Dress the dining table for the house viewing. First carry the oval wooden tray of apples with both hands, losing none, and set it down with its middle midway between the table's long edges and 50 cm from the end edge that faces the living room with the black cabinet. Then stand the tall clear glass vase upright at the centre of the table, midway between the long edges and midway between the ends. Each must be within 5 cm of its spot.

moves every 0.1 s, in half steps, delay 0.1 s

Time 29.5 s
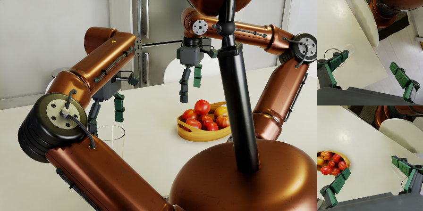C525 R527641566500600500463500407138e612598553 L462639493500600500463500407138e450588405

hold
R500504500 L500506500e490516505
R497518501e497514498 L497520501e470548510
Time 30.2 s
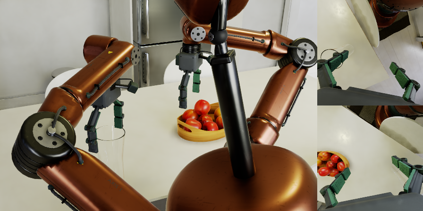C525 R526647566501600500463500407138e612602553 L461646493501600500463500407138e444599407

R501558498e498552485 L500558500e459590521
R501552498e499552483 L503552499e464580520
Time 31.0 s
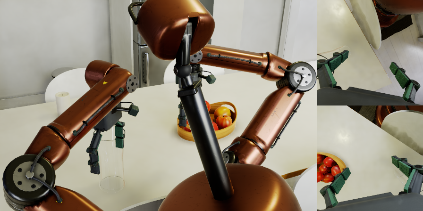C525 R527663566500600500463500407138e611619547 L462662493500600500463500407138e432626414

L503500499500500500500
L497502501500500500500
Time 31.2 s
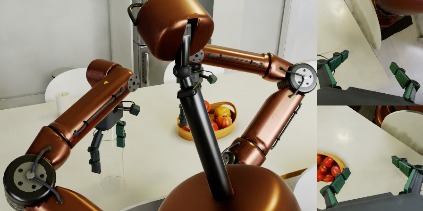C525 R527663566499600500463500407138e611620546 L463661493500600500463500407138e432626415

L497502501
hold
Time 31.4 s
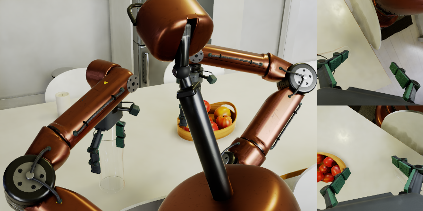C525 R527663566499600500463500407138e611620546 L462661493500600500463500407138e432627415

R501498506500500500460e501504510 L507498507503498499460e504492498
R505496519502502501460e501518524 L517496522508494498460e513478498
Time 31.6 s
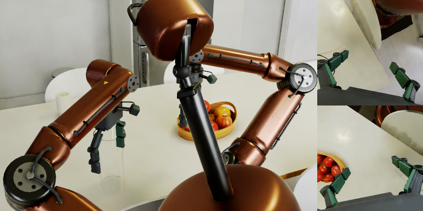C525 R527663566499600500463500407138e611620546 L462661493500600500463500407138e432627415

R511490542502504504460e504536540 L533492549517488496460e521468504
R517486567503506507460e505548545 L553488578526482495460
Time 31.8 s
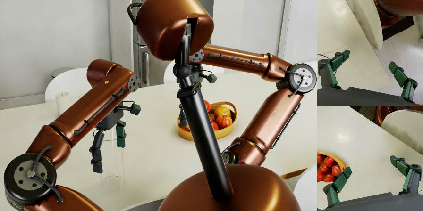C525 R527662567499600500463500407128e611620548 L464661495501600502465502406130e432626415

R522484589505508508460e505542534 L567490600534478495460
R524484602505508508460 L576494613538476495460
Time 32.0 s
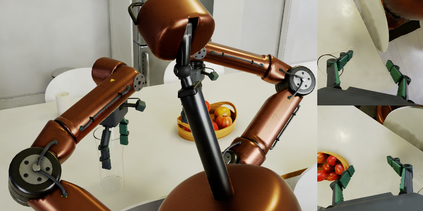C525 R529661573497600501461500408110e612624551 L468660501502600510470510405112e435623415

R530484608506510509460 L577502618540476496460e518508551
R533486610506510509460 L579508620542478498460e517512553
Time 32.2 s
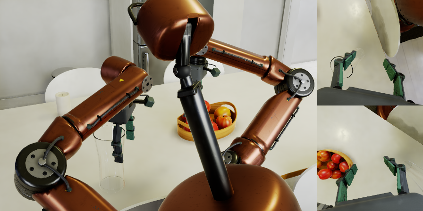C525 R531660582494600502459500409092e613627553 L474660511502598520477520405094e437622419

R537490615508510510460 L578518621543480499460
R539494616508510510460 L576524620543484499460
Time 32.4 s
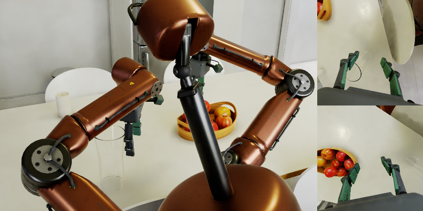C525 R533659588492600503457499410078e613628554 L479660518501596528482527406080e438622424

R542498618508510510460 L573534618542488500460
R544502619507510511464 L571542617541492502460
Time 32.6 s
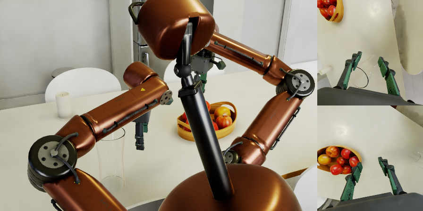C525 R536658598489599505454499411060e614629554 L485662528499592539487538409062e440623428

R547508621507512511500 L567548617541494502500
R552512622509512512500 L568552615542498505500
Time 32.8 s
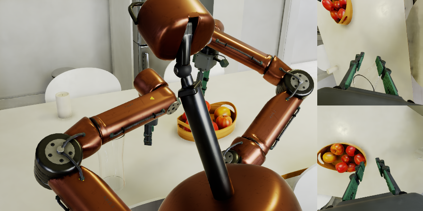C525 R539659608487599506452499412042e614630555 L491665538497587549489548413044e442625433

R554516621510512511500 L563556614539502505500e526544568
R557522620510512511500 L561560613539506505500e527552571
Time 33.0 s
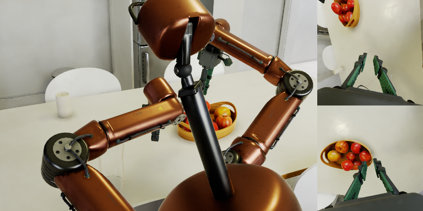C525 R545660620482598509448498414024e614631556 L498670550495580560490559420023e445628439

R562528621510512511500 L559560614538512507500
R564532620510512511500 L557562613536516506500
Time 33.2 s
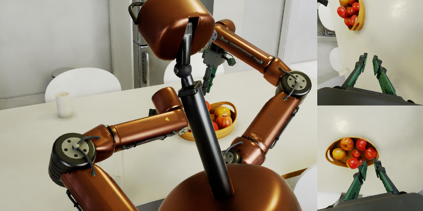C525 R548661627480597510446498416024e613632557 L501674557495575566488565425022e447631445

R565536618510512511500 L554560611536520506500e521588565
R569542616510512511500 L552558610535524505500e521594560
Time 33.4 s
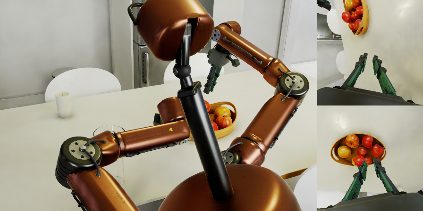C525 R555665640477596514443498418024e613634558 L507681569497567575483573434022e449637451

R570546614509512512500 L548554608532528506500e521596553
R571550613509512512500 L546550608530532505500e523596547
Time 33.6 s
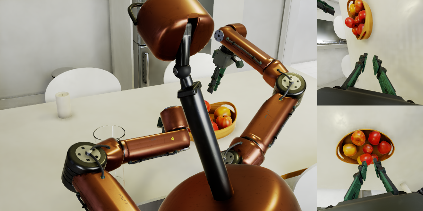C525 R560668649474595516441497420024e611635561 L511685578501559580478578442022e452644456

R572554608510512511500 L542542606528536504500e526594545
R574558605508512510500 L541536605527540502500e531582541
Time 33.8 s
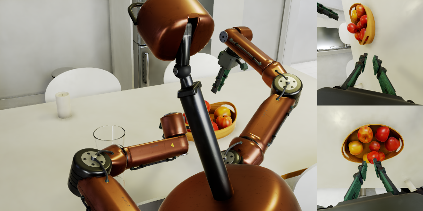C525 R565672656471594518439496421024e610637563 L514688585505555583473581448022e454651460

R574560600508510510500 L538528601525542501500e540566539
R572562596507510507500 L535520599522542499500e553538540
